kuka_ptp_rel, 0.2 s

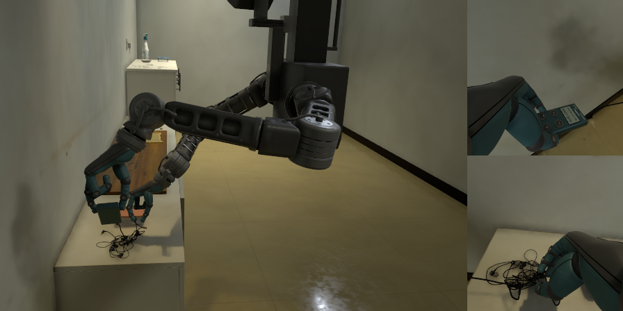R joints 57 21 -90 92 16 -67 115, 552 28 88, 13 35 -93, 94 -35 0, 17, tips 15 31 125, 23 62 125, 6 63 125, -10 40 66. L joints 72 76 -64 91 68 -70 13, 579 526 344, -8 19 -98, -100 -2 8, 25, tips 17 -20 124, 14 -75 125, 6 -45 63, -10 -43 55. Torso joints 56. Base. Camera 452 1412 715, -15 -95 -28, -99 15 4

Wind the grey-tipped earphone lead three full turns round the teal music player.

R: PTP_REL {A1 0.01, A2 0.19, A3 0.07, A4 0.25, A5 0.04, A6 -0.08, A7 -0.06}
R: GRIP(16.8)
L: GRIP(9.7)
